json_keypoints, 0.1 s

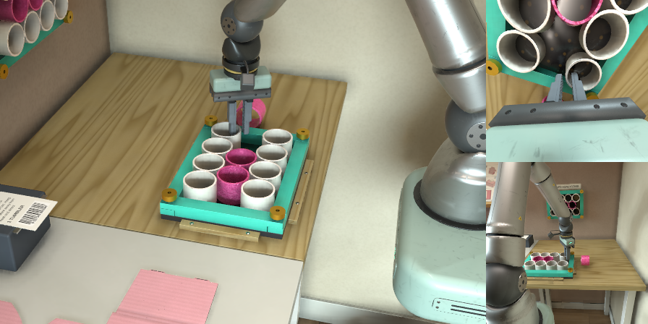R 466 -122 53, 0 0 -100, 89 45 0, 15. Camera 203 1015 747, 18 -81 -55, -97 -23 3
{"arm": {"points": [466.1, -121.9, 173.3, 450.4, -129.6, 53.2, 482.1, -113.7, 53.3]}}

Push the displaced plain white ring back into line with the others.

{"arm": {"points": [466.4, -121.5, 173.2, 448.5, -130.4, 53.2, 484.5, -112.0, 53.3]}}
